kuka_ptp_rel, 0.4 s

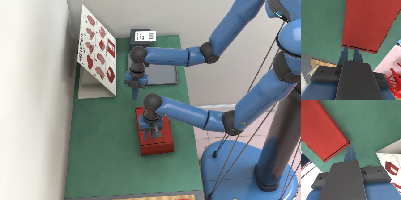R joints -8 22 84 10 -97 -59, 593 -101 139, 13 20 -97, 93 -36 5, 0. L joints -13 16 92 -1 -103 -73, 539 115 127, 9 0 -100, -99 -8 -9, 20. Torso joints 759. Base. Camera 549 1071 1529, -1 -64 -77, -100 5 -3

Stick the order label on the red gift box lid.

R: PTP_REL {A1 9.47, A2 -8.65, A3 12.52, A4 -1.61, A5 1.38, A6 13.63}
R: GRIP(30.0)
L: PTP_REL {A1 0.71, A2 0.32, A3 -0.45, A4 -0.17, A5 0.71, A6 -0.75}
L: GRIP(0.0)
